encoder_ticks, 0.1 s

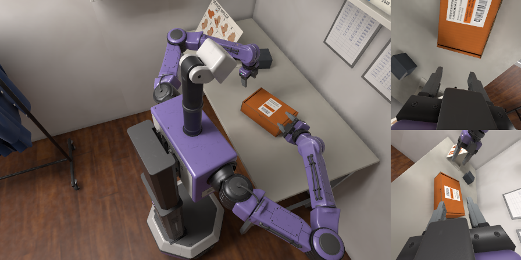R joints 88 71 94 126 -54 -33 -80, 479 -74 239, 33 86 -40, 60 13 79, 50. L joints 118 55 70 108 -59 -97 3, 536 240 192, 27 6 -96, -94 -21 -28, 60. Torso joints 699. Base. Camera -197 -418 1086, 30 48 -82, 86 -51 1
3047,2851,3113,3478,1431,1674,1134,50,3385,2670,2848,3274,1375,942,2087,60,699,0,0,2048

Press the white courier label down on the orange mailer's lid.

done
